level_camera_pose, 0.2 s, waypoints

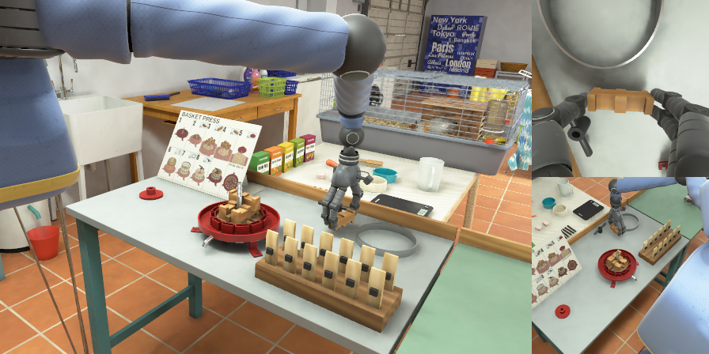R 268 562 1209, 0 100 0, -72 1 -69, 96, tips 0 -60 177, 15 59 178, -15 58 178. Base. Camera 1415, 1 34 94, 100 -4 0
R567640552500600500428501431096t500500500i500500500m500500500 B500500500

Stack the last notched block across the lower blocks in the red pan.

R557633550499600501418499443082t500506500i500495500m500496500
